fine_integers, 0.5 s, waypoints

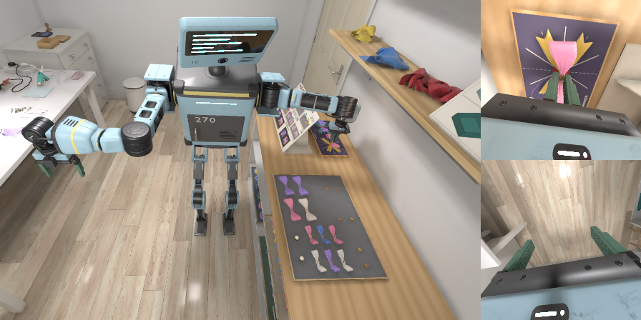R 376 -580 227, 0 0 -100, 0 100 0, 110. L -81 726 60, 0 -1 -100, -14 -99 1, 11. Base. Camera 1056 5 969, -72 10 -69, 6 100 8
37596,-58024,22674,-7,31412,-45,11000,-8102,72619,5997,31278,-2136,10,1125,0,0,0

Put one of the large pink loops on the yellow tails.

37589,-58021,22681,-6,31411,-47,11000,-8142,72578,4764,31280,-2130,10,27,21,1,0
